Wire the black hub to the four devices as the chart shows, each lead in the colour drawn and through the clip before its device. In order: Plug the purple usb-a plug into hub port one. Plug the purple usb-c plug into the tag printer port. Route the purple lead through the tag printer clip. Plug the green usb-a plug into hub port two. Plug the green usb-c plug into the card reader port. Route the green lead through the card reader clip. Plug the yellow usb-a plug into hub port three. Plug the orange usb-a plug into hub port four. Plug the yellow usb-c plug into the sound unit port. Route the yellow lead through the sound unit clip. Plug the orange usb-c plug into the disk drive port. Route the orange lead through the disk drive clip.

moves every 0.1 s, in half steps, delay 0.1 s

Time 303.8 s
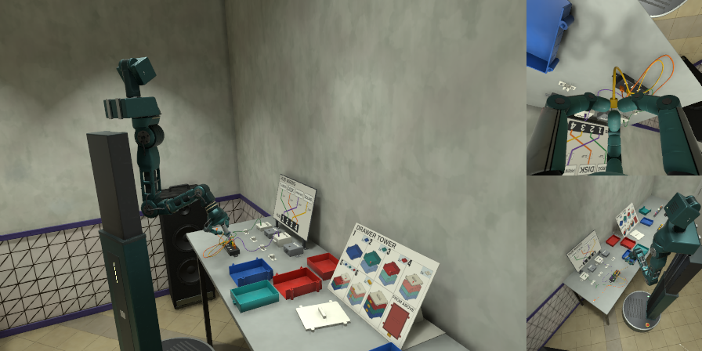C513 R443667660519590538446477581010t500485637i512507636m491505634e359630666

R516478425i497496497
R508486450497498499500i497496497m501500500
R504490469i497496497
R500494486i497496498
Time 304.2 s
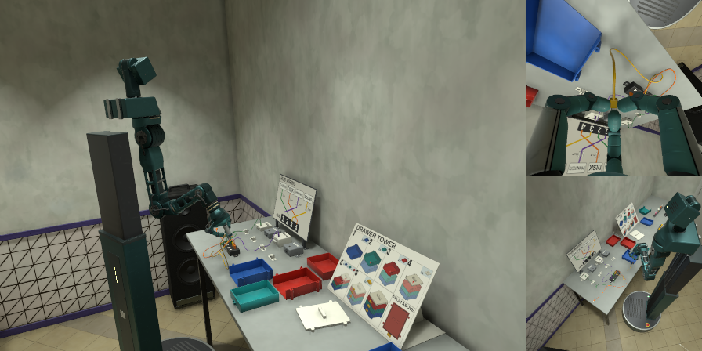C513 R447664645518591537444479580010t500485637i512507636m491505634e370631664

R499498496497500499500i497496498
Ri497496498
Ri497496497
Ri497496497
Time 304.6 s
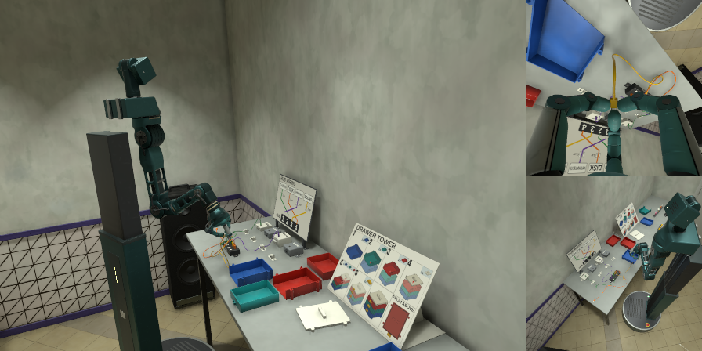C513 R447663644518592536444480581010t500485637i512507637m491505634e370631663

Ri498496497 B501500500
Ri498496497 B510500497
Ri498496497 B524500493
R503502505i498496498 B538500488
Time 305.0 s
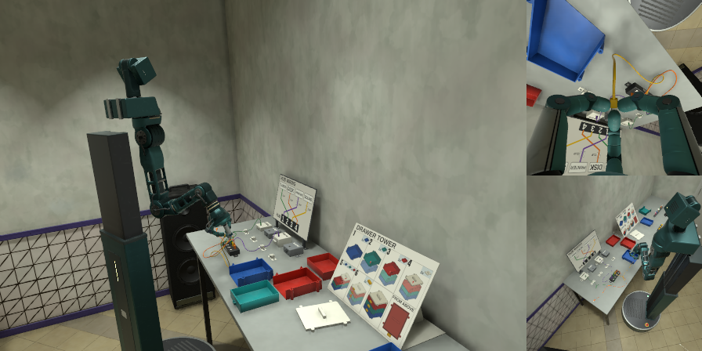C513 R448663645519591536445480581010t500485637i512507636m491505634e371631665

Ri497496498 B549499484
Ri497496498 B557499482
Ri497496498 B559499483
Ri498496497 B557499484
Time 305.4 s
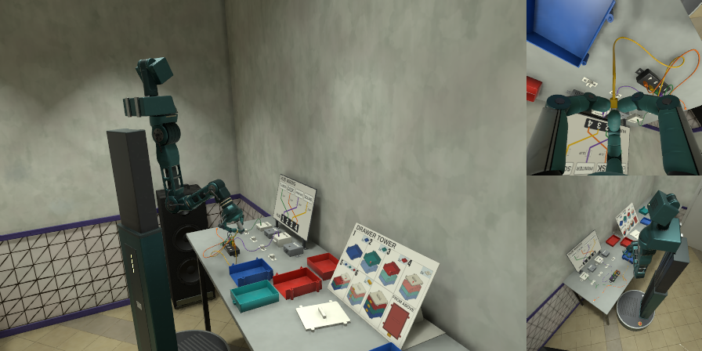C513 R463663657520592534449480583010t500485637i512507637m491505634e386631678

Ri498496497 B550499484
Ri498496497 B541499488
Ri498496498 B528500492
Ri498496498 B513500497
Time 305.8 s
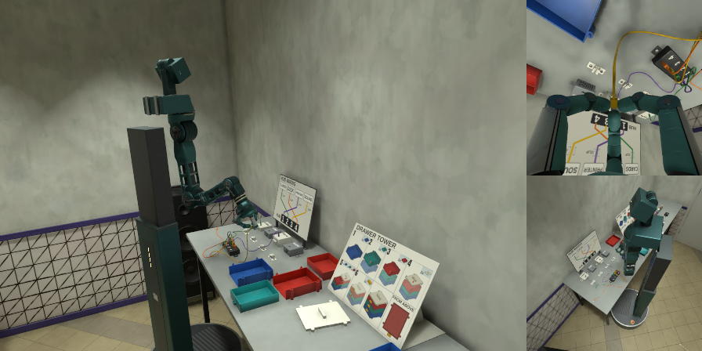C513 R478663667522592533452480586010t500485637i513507636m491505634e402631692

Ri497496498
R493496493502500499500i497496498
R494498494i498496498
Ri498496498
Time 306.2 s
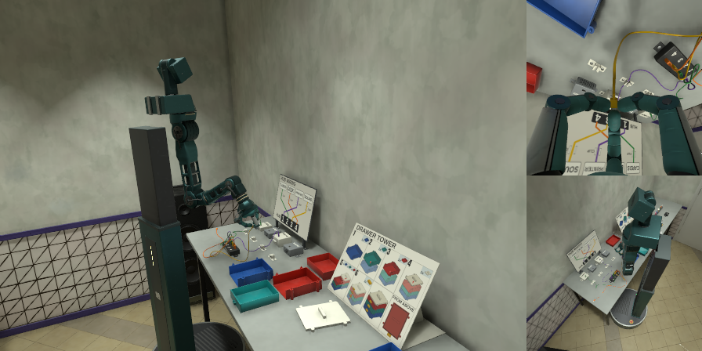C513 R478663667522591534453480586010t500485637i512507637m491505634e405631694

Ri498496498
Ri498496498
Ri498496498
Ri498496498
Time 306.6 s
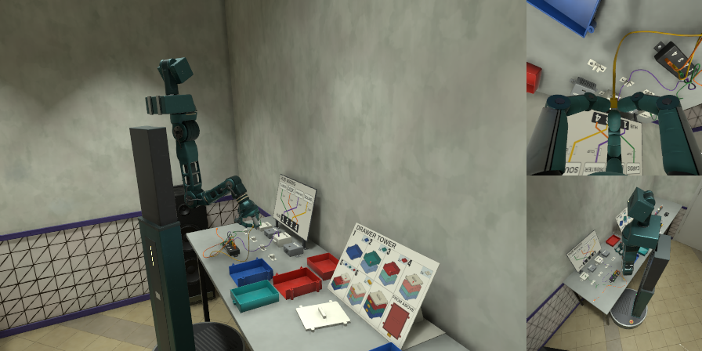C513 R479663668522592534453480586010t500485637i512507637m491505634e405631694

Ri498496498
Ri498496498
R501508502i498496498e500508500
R501524502i498496498e500524500
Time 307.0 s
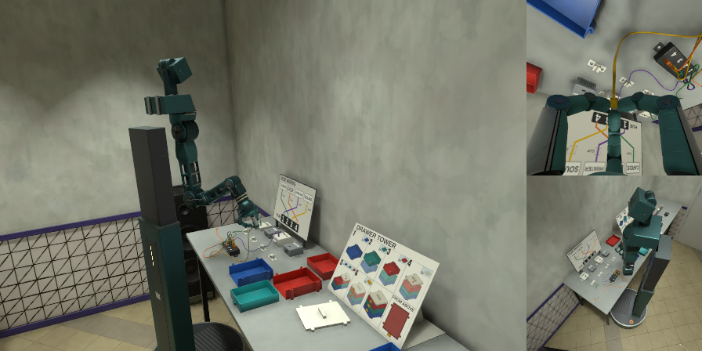C513 R479663667522591534453480586010t500485637i512507637m491505634e405631694

R500538500i498496498e500538500
R500540500i498496498e502542499
R500534500i498496498e502538499
R500522500i498496498e502524499
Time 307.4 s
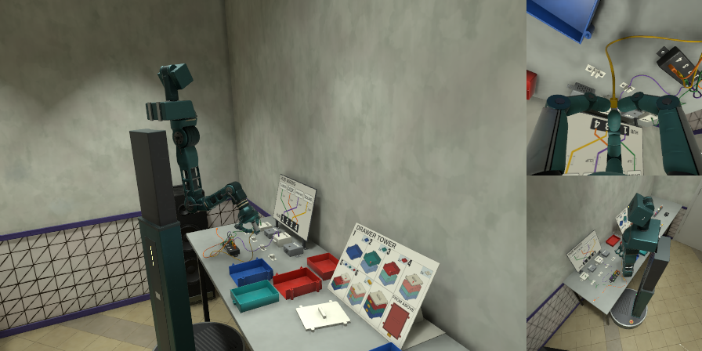C513 R479671667522592534453480586010t500485637i513507637m491505634e405638694

Ri498496498
Ri498496498
Ri498496498
Ri498496497m499500500
Ri498496497
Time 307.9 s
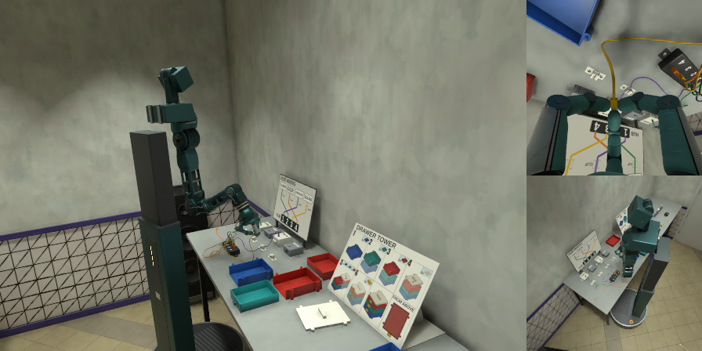C513 R479673667522592534453480586010t500485637i513507637m491505634e405641694

R516500502500498500500i498496498
R539502505502496499500i498496498
R568502508503492498500i497496498
R592502509505490497500i497496497m501500500
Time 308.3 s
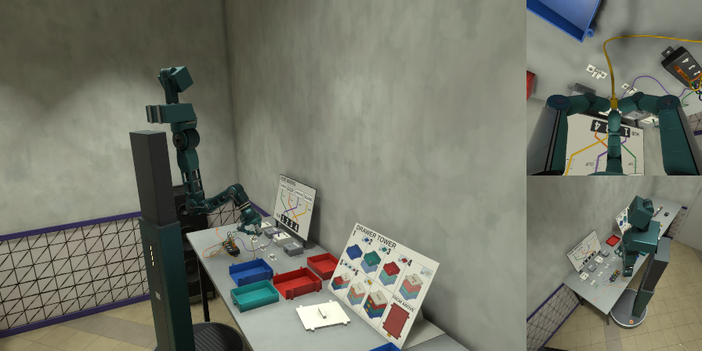C513 R482673668522591535451479585010t500485637i513507636m491505634e408640693

R603502512507490496500t500503498i497495497
R603504512507490496500t500504497i496495496m502499499
R594508513507490496500t500505497i495494495m502499498
R583514510505490497500i494494495m503498498
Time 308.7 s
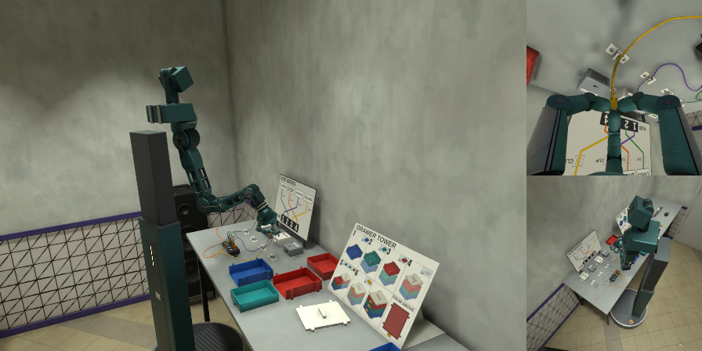C513 R503674670520589540444477580010t500485637i513507636m491505634e424637687

R568526508504492495500t500506496i494493494
R554540506502492496500i493493494m502499498
R537548505503494498500i493493494m501499499
R520546501i494494495
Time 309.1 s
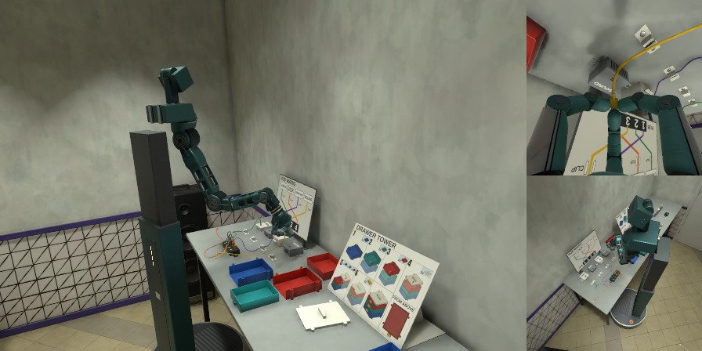C513 R519680673519587545438475575008t500485637i512507636m494503632e435633683

R507536500501500497500t500505496i494494495m500500501
R501522502t500504497i496494496m498501502
R498512501t500503498i498496498m496502503
Rt500502499i499497499m496502503
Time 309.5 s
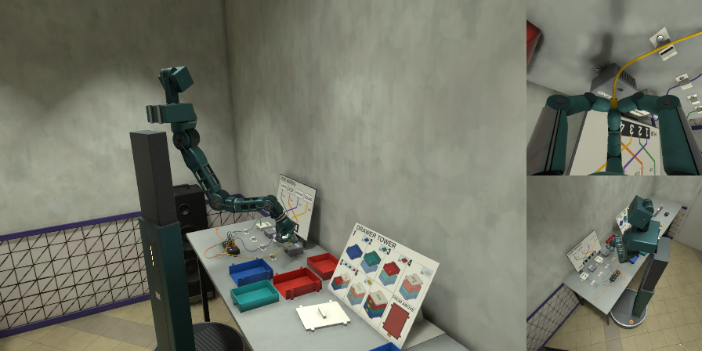C513 R522687673519586547437475573008t500485637i512507636m494503632e437632682

Ri499497499
Rt500503498i498497498
Ri498497498m499500500
Rt500504498i497496498m501500499
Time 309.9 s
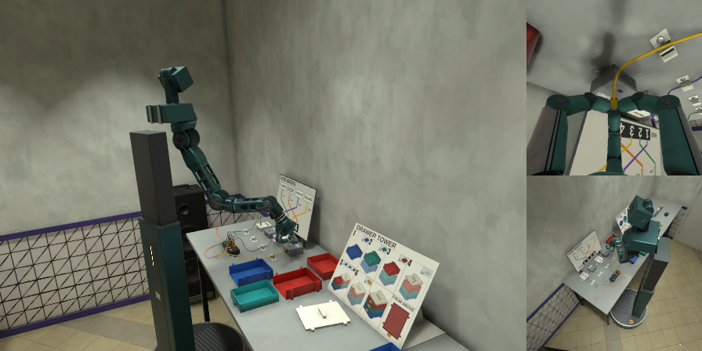C513 R522688673520586546437475574010t500485637i513507636m491505635e437632683

Ri497496498
Ri497496498
Ri497496497
Ri497496497
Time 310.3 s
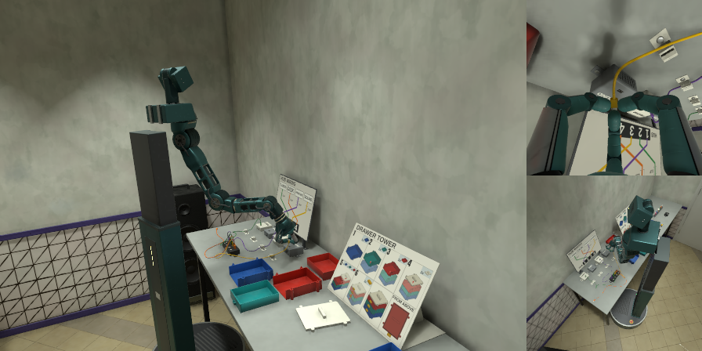C513 R521688673520586546437475574010t500485637i513507637m491505634e437632683

Ri497496497
R500506500497500502500t500503498i497496497
R500516500491498504500i497496497
R502528499491498504500i497496497
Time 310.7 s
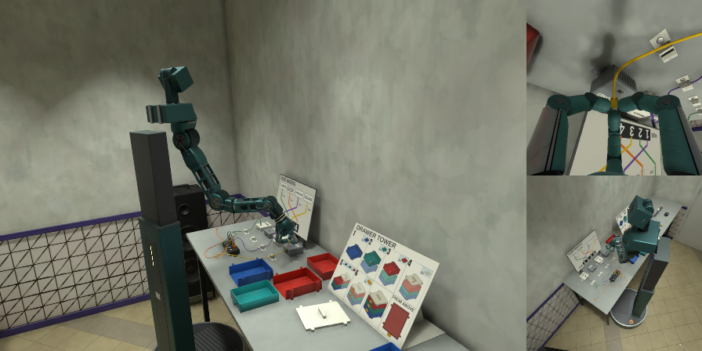C513 R521688673519587545437475574010t500485637i513507637m491505634e437632683

R501536502492500503500i497496498m500500501
R500534500i497496498
R500526500500500500500i497496497
R499516498502500499500i497496498
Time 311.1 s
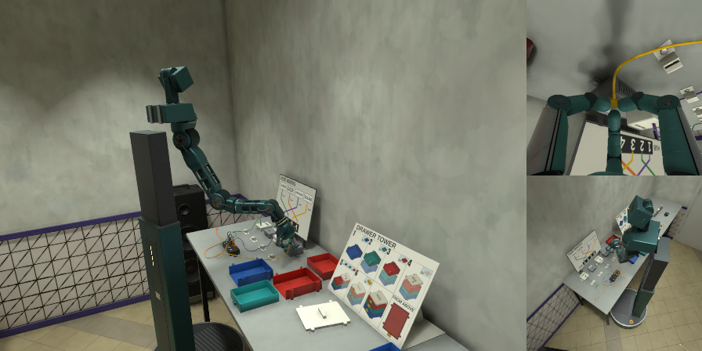C513 R521695673517590541437478575010t500485637i513507637m491505635e439632684

Ri497496498
Ri497496498
Ri497496497
Ri497496497
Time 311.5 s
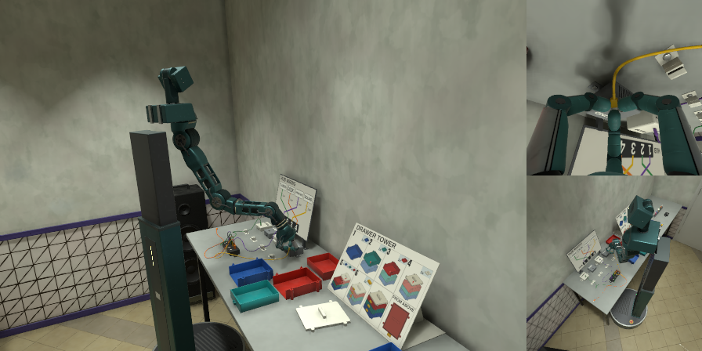C513 R521697673517589541437478574010t500485637i513507637m491505635e439631683

R500502500i497496497
R500506500i497496497
R502508499506500498500t500502499i497497498
R502510499514500493500i497497498m499500500
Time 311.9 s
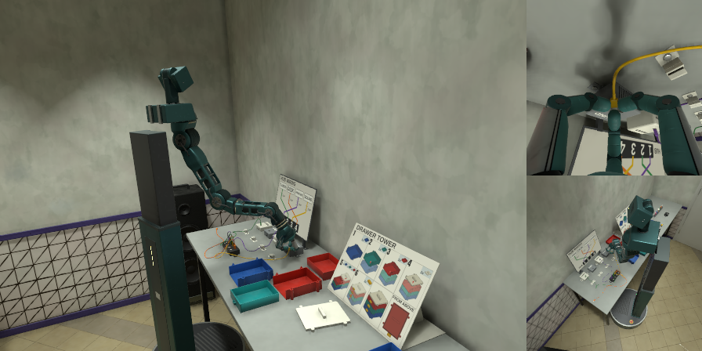C513 R521698673517589541437478574010t500485637i513507637m491505635e439631683

R499510498516500492500i498497498
R497506499514500496500i499498498
R498506501509500499500i499498500
R498510501i499498500
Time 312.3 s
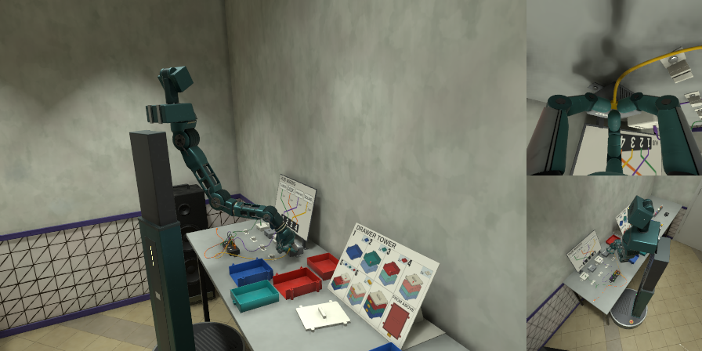C513 R522699673521584550436473572009t500486636i511507636m491505635e439631681

Ri499499500m499501501
Rt500501500i499499500
hold
R498508501i500499501
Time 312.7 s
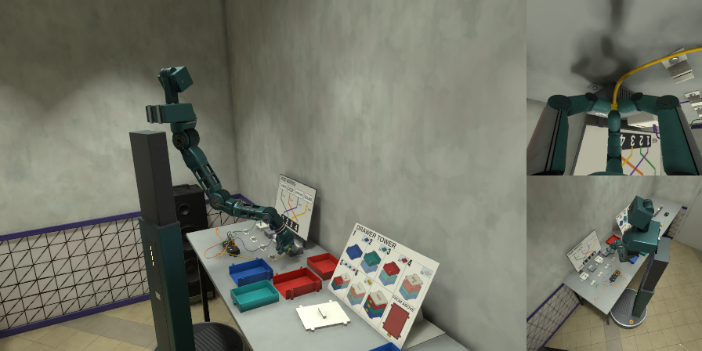C513 R522699673522583552436472572009t500486636i512507635m490506635e439631680

hold
Ri500499501
Ri500499500
Rt500503498i497497498m502498498
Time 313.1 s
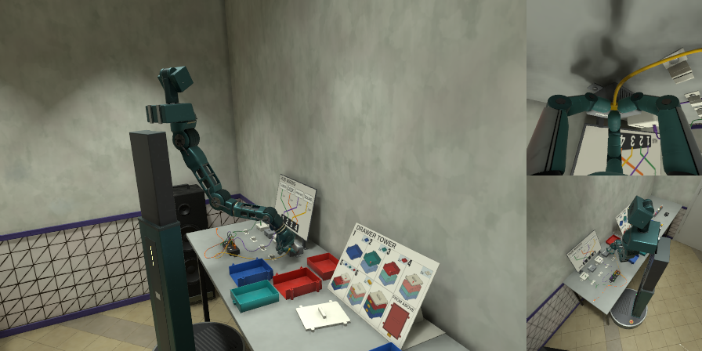C513 R522699673521583552436472572010t500486636i512507636m490506635e439631680

R498502501t500505497i493495496m506496496
R498498501t500508495i490493493m509495493
R500496500m506496496
R500490500496500501500t500505497i494496496m502498498
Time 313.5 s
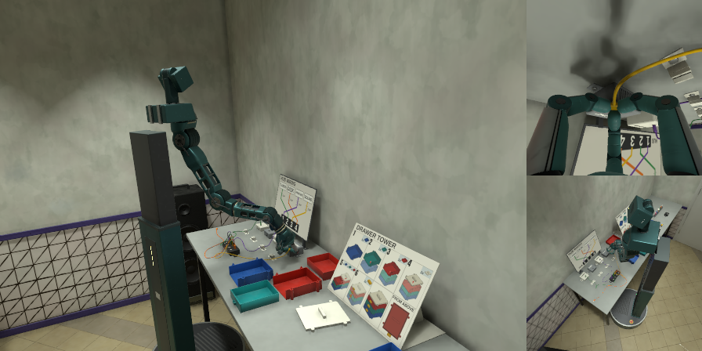C513 R521699673521583552436472572007t500487636i511506635m492504634e439631680

R500484500486500504500i494496496
R494486506482512509500i494495496
R488494510484532513500i494495496
R482500512487546513500
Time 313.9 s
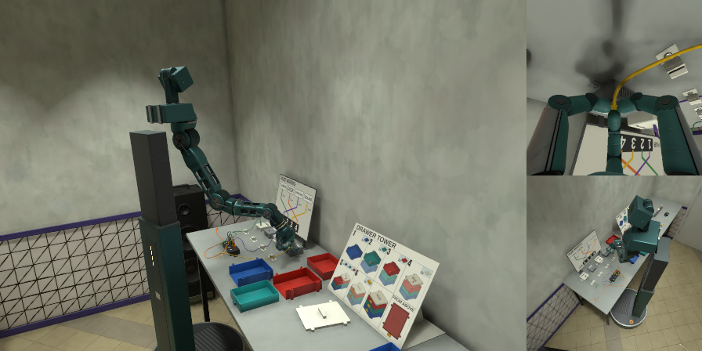C513 R521697673520588544439475576007t500487636i511506636m492504634e438632683

R482502512487552513500t500506496i493495495m503498497
R482502512487552513500t500507496i492494494m504497497
R483502511487552513500t500507495i491493493m505497496
R483502511487552513500i491493493
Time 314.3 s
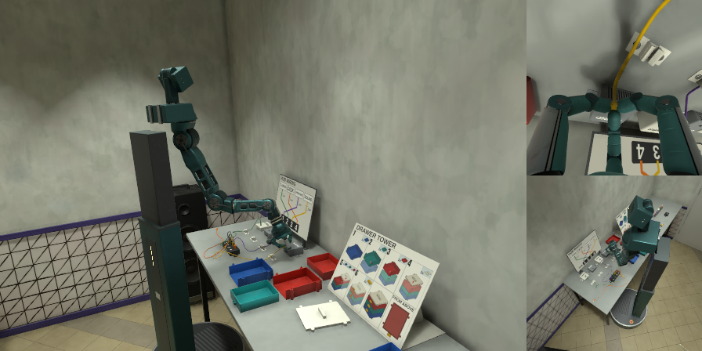C513 R517697675524593527473480594007t500487636i511506636m492504634e434634689

R483502511487552513500i492493494
R488506510490540511500t500507496i492493494m504497497
R497514507494520509500i492493494m504497497
R504518502497506509500t500506497i493494495m503498498
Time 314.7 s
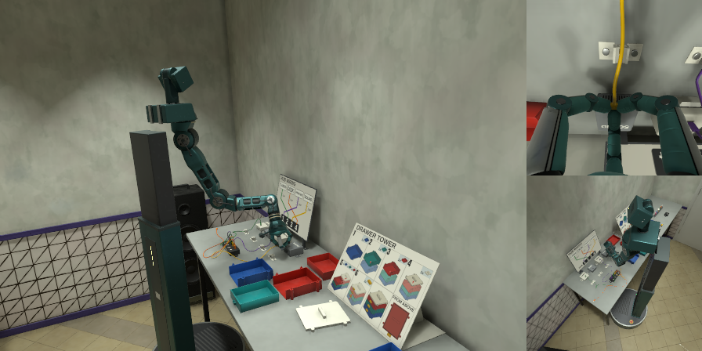C513 R514698677522597510510488599006t500487636i511506635m493504634e437633693

R507512503t500504497i495495496m501499499
R506506501i495495496m501499499
Ri495495496m501499499
R500500500i495495496m500499499
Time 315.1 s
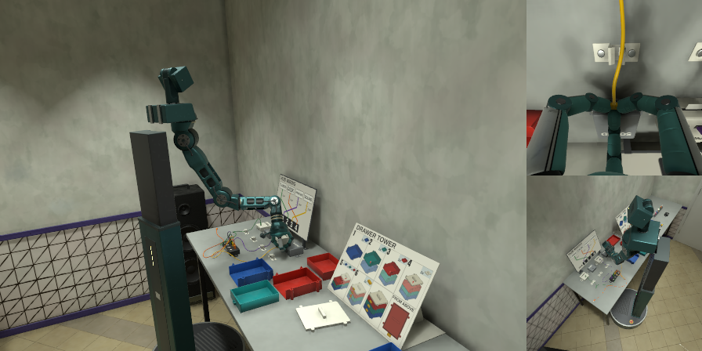C513 R514701677518598508513490599007t500486636i511506636m493504634e441631694

Rt500505497i495495496m501499499
Ri495494496m501498499
R501500502i495494496m501498499
R504500502499498498500i495494496m501498499
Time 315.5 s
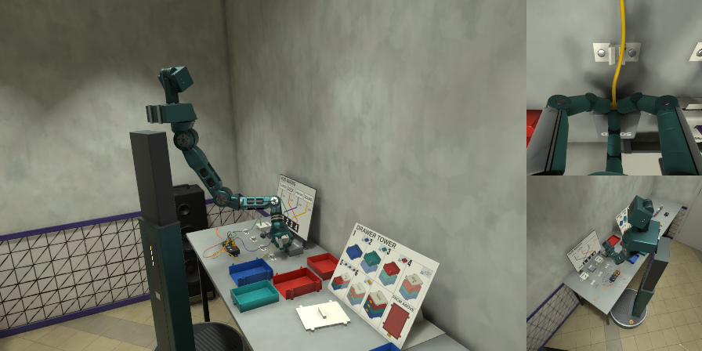C513 R514701677519598508513490599007t500486636i511506636m492504634e441631694

R507498503i495494496m501498499
R507498503i495494496m501498499
R507498503i495494496m501498499
R504496502i495494496m501498499
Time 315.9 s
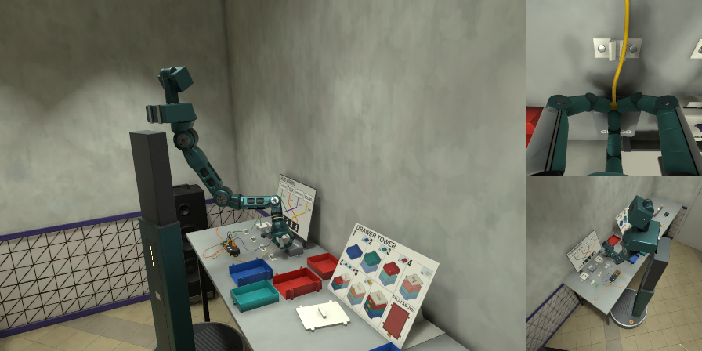C513 R516700678519598508512490599007t500486636i511506636m493504634e441631694

R507494503502500499500t500506497i494494496m501498499
R508494505503500493500t500506496i494493495m502498498
R509492503505500490500t500507496i493492494m502497498
R512492504506500484500i492492493m503498497
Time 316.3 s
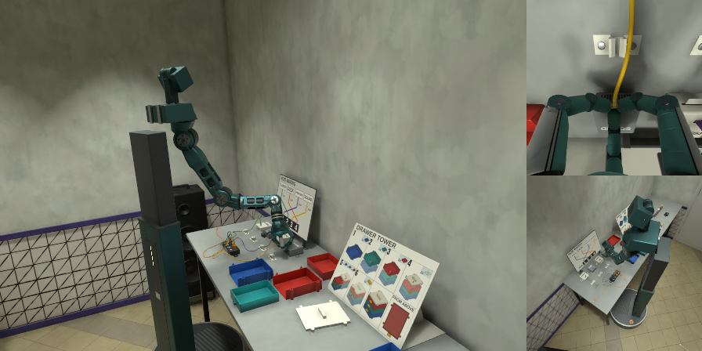C513 R516699678522597509512488599006t500487636i511507636m494503633e441631694

R515492505507500481500t500506496i493492493
R516494506507500481500i493493494m501500499
R516496506508500483500i493493494m499500501
R514498507506500487500i493493494
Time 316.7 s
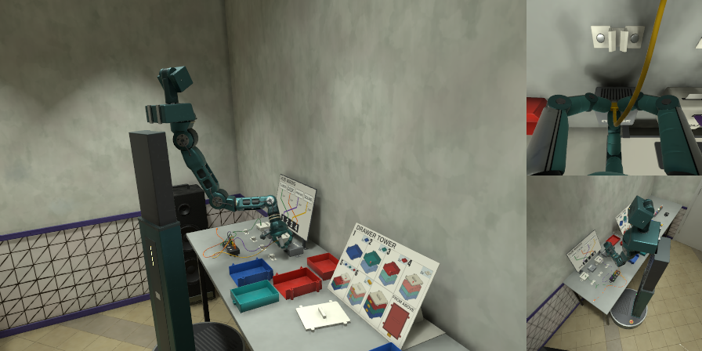C513 R517698678532594514510482598006t500486636i512507637m495503632e436634693

R513500506506500484500i492492493m501500499
R513500506510500475500i492492493m502499498
R508500502510500475500i492492493m503498497
R504498502507500481500i492492494
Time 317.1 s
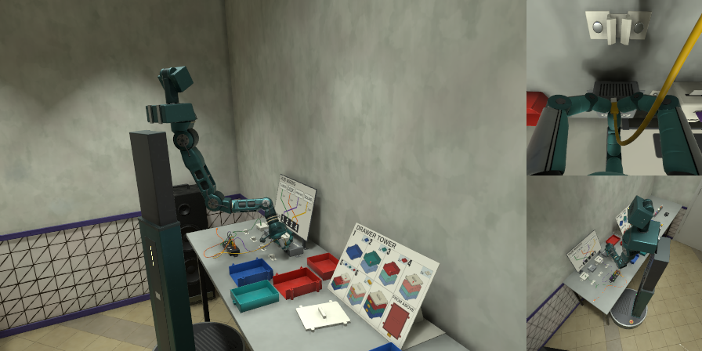C513 R519698679545588518507476597006t500486635i512507636m494503632e430636693

R503496501t500507496i491492492m504498497
R500492500500500500500i490492492
R498488501498500508500i490492492m504498497
R499486503496500512500i491492492
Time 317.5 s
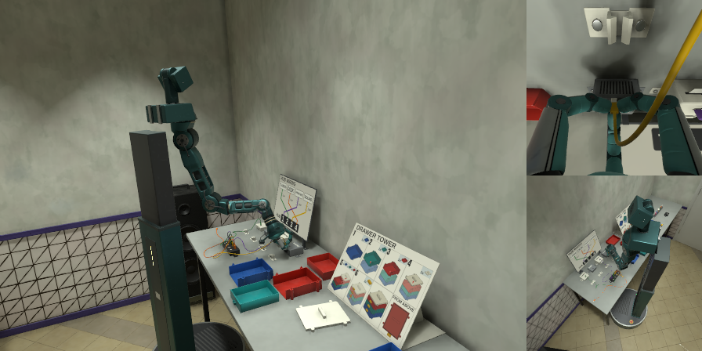C513 R519697679548585520506474596005t500487635i512507636m495503632e427637693

R502488503494500513500t500504498i494494495m500500501
R506490506494500513500i494494495
R506494506497500509500i494494495
R504496502i494494495m500500499
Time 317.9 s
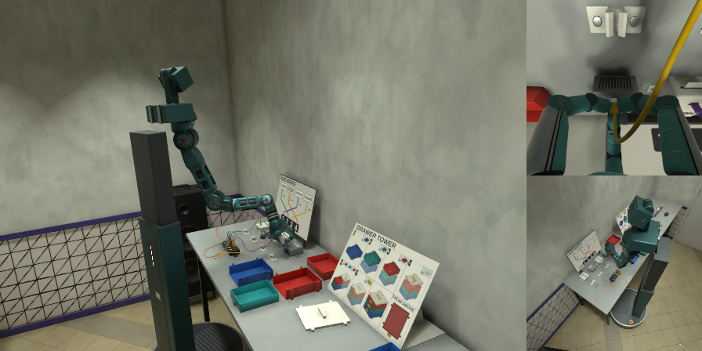C513 R519695680541590517508478597005t500487636i512507636m495503633e431635693

R500500500499500503500i494494495
Ri495494495
Ri494494495m501499499
Ri494494495
Ri494494495
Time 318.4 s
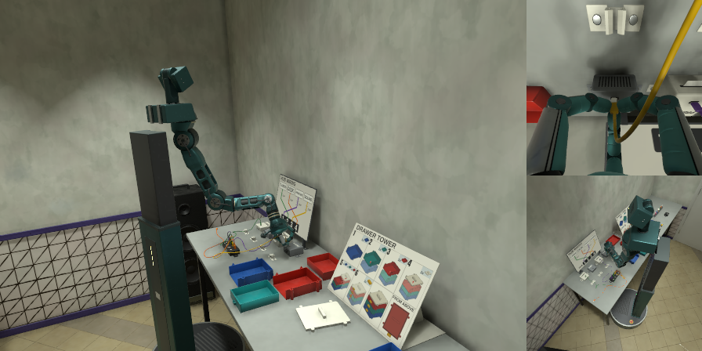C513 R520694680539591516509479597006t500487636i512507636m494503632e433635693

Ri493494495
Ri493494495
Ri493494495
Ri494494495
Ri494494495m502499498
R504502502502500506500t500506497i491493493m504498497
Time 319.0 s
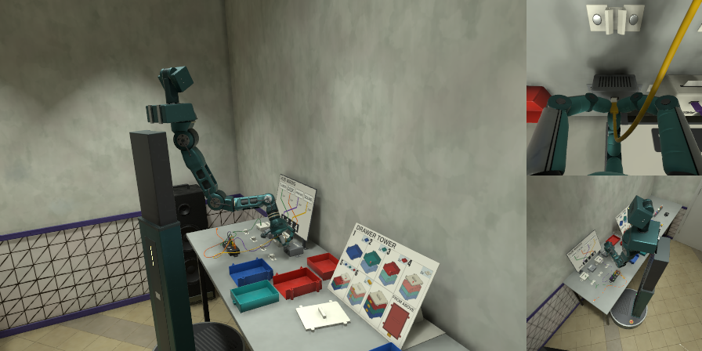C513 R520694680539591516509479597006t500487636i511507636m494503632e433635693

R510508505506500517500i491493492m504497496
R516512506509502525500i491493492
R516512506509502528500t500507496i490493492
R513510506505500523500t500506497i491493493m503498498
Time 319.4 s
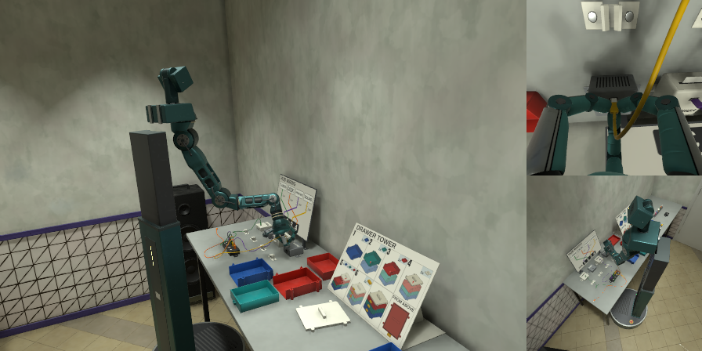C513 R521696681529594520512476596005t500487636i511507636m496503631e441631692

R508508505503500512500t500507496i490492491m504498497
R505506504t500506497i491493493m502499498
R502504503i491493493
R504504502t500507496i490493492m503498497
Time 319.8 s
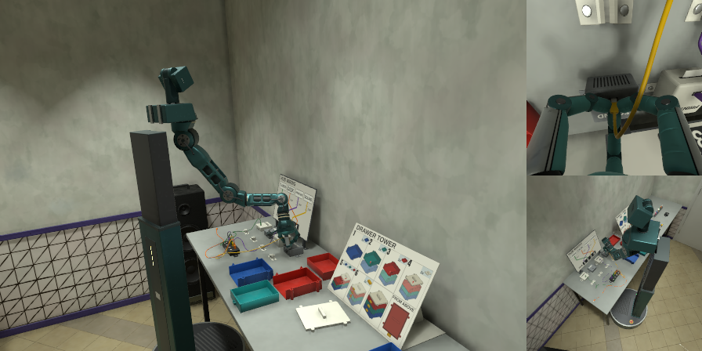C513 R523698682519596522515475596005t500487636i511507636m496502632e450626692

R507506503t500508496i489492491m505497496
R507506503t500509495i487491489m506496495
R507504503i487491489
R508504502i487491489
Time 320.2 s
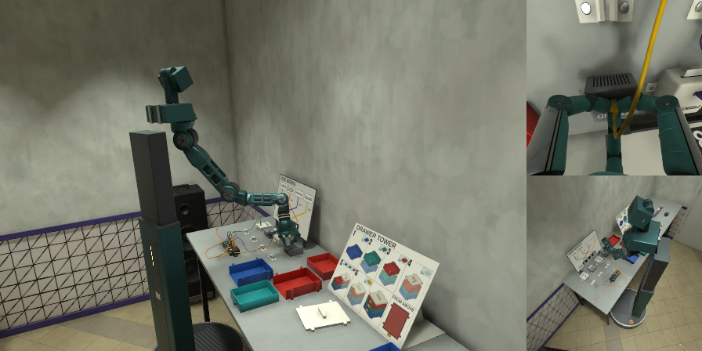C513 R524698682519596522515475596004t500487636i511507636m496502631e451625692

Ri487491489
R509504499i487491490m505497496
R511504498i487491490
R511504498i487491490
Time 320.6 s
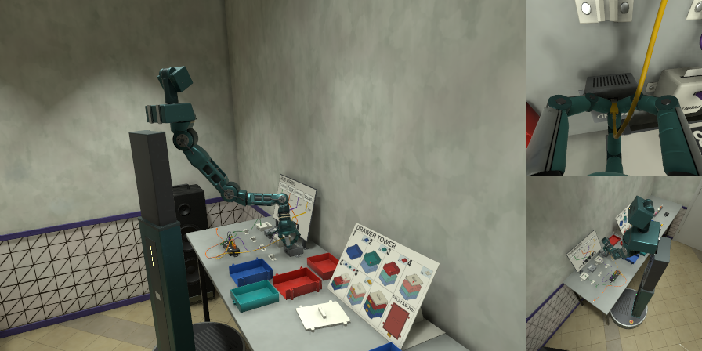C513 R524698682518596522515475596004t500487636i512507636m496502631e452625691

R509504496i487491490
Ri487491490
Ri487491490
R509502499t500508495i487491490m504497496
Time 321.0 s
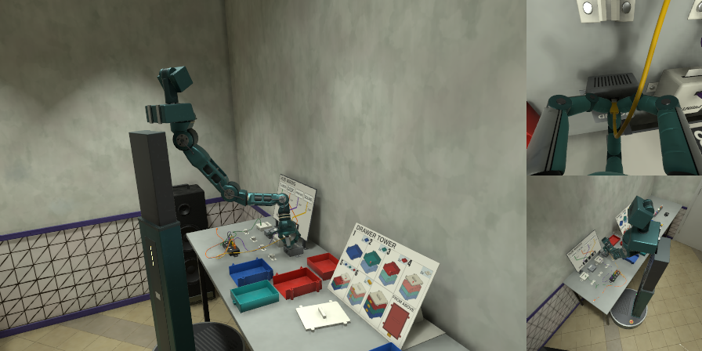C513 R524698682518596522515475596004t500487636i512507636m496502631e452624691

Ri488491490
Ri488491490
R509502499497500492500i488491490
R506504498495500484500i488491490
R502504499492500477500i487491490
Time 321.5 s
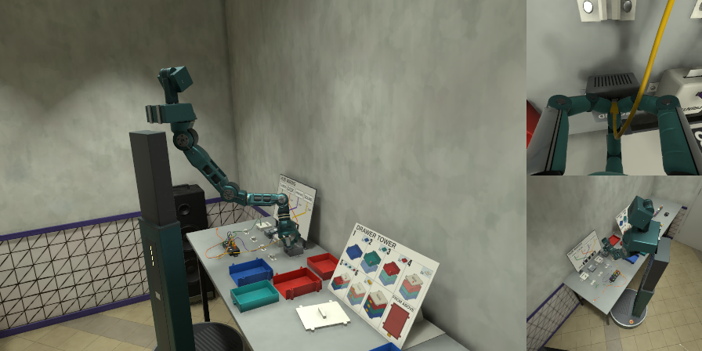C513 R524698682521595521514476596004t500487635i512507635m496502631e451625692

R502504499493500474500i487491490
R502504499495500477500i486491489m505497495
R502506499497500481500
R502508499499500484500
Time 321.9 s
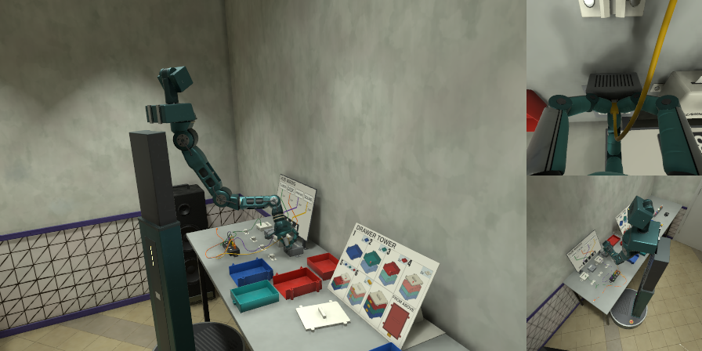C513 R524698682536592517510478597004t500487635i512507635m496502631e441631693

R502508499500500488500
R502508499t500509495i485490489m506496495
Ri485490488
Ri485490488
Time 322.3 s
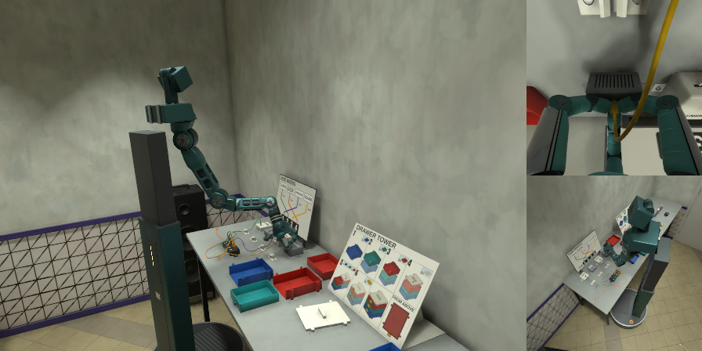C513 R524698682542589517509477597004t500487635i512507635m496502631e436634694

Ri485490488
Ri485490489
R502510499i486490489
R502512499
R502516499
R502518499
R502520499
R502522499
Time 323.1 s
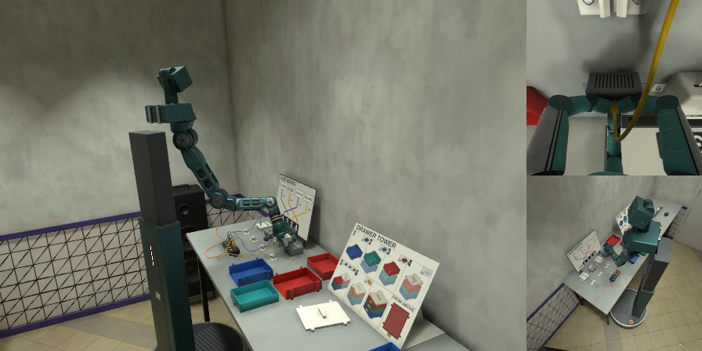C513 R524698682542589517509477597004t500487635i512507635m496502631e436633693

R502524499t500510494
R502526499
hold
R500526500
Rt500511493i484491488m507496494
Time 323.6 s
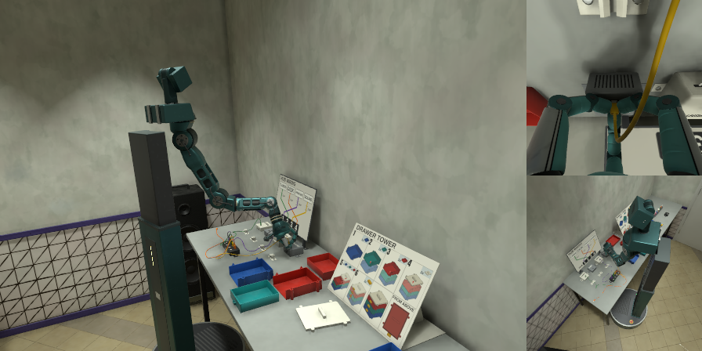C513 R524698682542589517509477597004t500488635i512507635m496502631e437633693

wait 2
R502520499503500501500
R502514499506500501500
R500508500
R500504500
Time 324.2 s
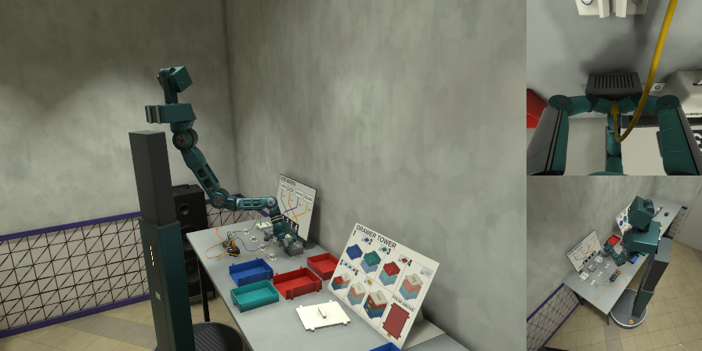C513 R524698682541589520509474596003t500488634i512507635m496502630e437633693

hold
hold
Rt500508495i488493492m505497496
R500502500501502502500t500503499i496497498m502499499
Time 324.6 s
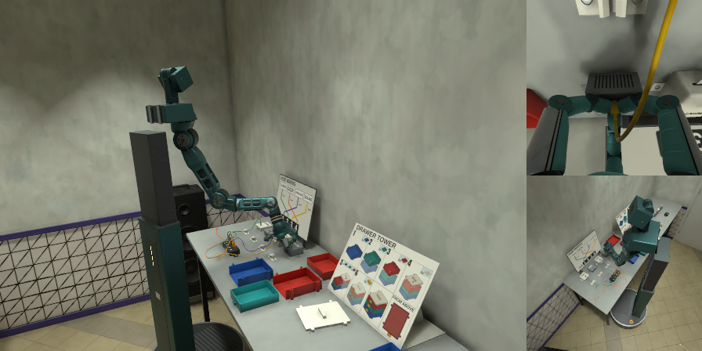C513 R524698682541589520509474596003t500488635i512507635m496502631e437633693

R499502498495500510500t500499500i501500500m499500500
R497500499489500519500t500499500
R497498499486500526500t500498500i502501500m498501500
R497498499486500526500t500498500i502501500m498501500
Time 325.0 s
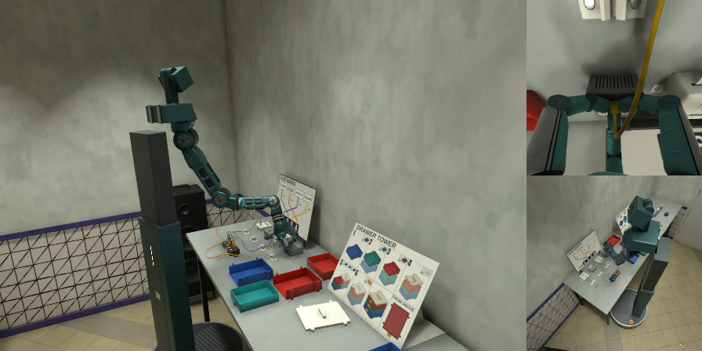C513 R523698681534592516511479597006t500486635i513507635m495503631e440632693

R494496499486498526500t500497499i503501499m497501499
R494496499486498526500
R497496499490500521500t500499500i500500499m499501500
R500498500494500516500i499499500
